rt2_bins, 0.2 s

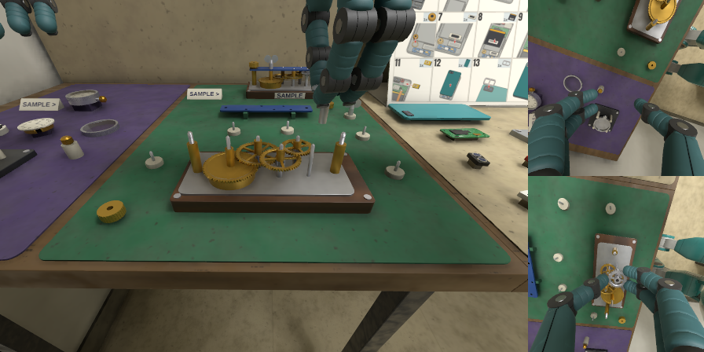R 387 -54 118, -1 -1 -100, -98 -18 1, 19, tips 0 -19 145, 12 18 147, -12 18 147. L 423 223 162, -1 -1 -100, -96 -29 1, 51, tips 0 34 146, 12 -33 147, -12 -34 147. Base. Head 0 37. Camera 188 1 165, 80 0 -60, 0 -100 0

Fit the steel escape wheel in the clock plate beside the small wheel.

0 128 131 117 128 128 128 222 128 128 128 128 128 128 128 128 128 128 128 128 128 128 128 152 128 128 128 128 128 128 128 128 128 128 128 128 128 128
